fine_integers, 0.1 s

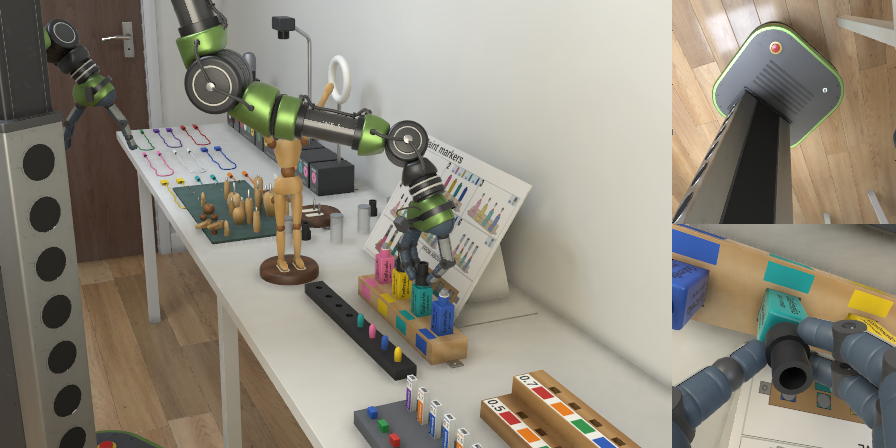R 273 -654 118, 1 8 -100, 17 98 8, 16, tips 0 -17 144, 12 16 146, -12 16 146. L 235 159 244, 0 0 -100, 57 -82 0, 126, tips 0 75 145, 12 -74 147, -12 -74 147. Base. Camera -922 -1284 697, 77 53 -34, 57 -82 1
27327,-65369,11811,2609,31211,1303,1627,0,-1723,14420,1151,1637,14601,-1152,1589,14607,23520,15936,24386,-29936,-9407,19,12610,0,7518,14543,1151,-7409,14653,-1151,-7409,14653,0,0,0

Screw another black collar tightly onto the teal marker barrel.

27258,-65469,11867,12278,28566,1022,127,0,-448,13905,1151,677,14211,-1151,621,14274,23531,15938,24385,-29946,-9411,35,12610,0,7519,14542,1151,-7410,14652,-1152,-7410,14652,4,-1,-1
